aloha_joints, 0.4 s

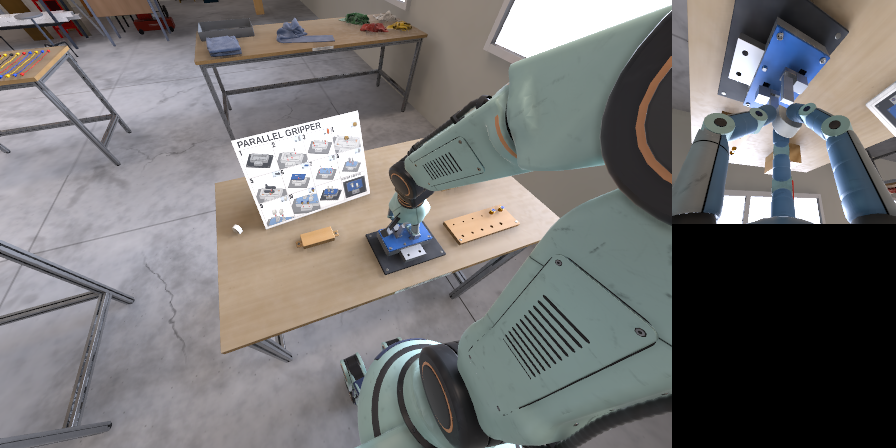R joints 10 -1 136 -29 28 17, 336 -124 145, 18 -28 -94, 98 -1 19, 15, tips 0 -17 147, 13 4 149, -15 5 149. Torso joints 278. Base. Camera 41 186 658, 55 -19 -81, -32 -95 0
[0.175, -0.025, 2.374, -0.512, 0.481, 0.298, 0.10, 0.000, -0.017, 0.147, 0.013, 0.004, 0.149, -0.015, 0.005, 0.149, 0.278, 0.000, 0.000, 0.000]

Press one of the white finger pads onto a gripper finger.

[0.173, -0.006, 2.383, -0.540, 0.454, 0.324, 0.00, 0.000, -0.018, 0.147, 0.001, 0.003, 0.144, -0.003, 0.003, 0.145, 0.278, 0.000, 0.000, 0.000]
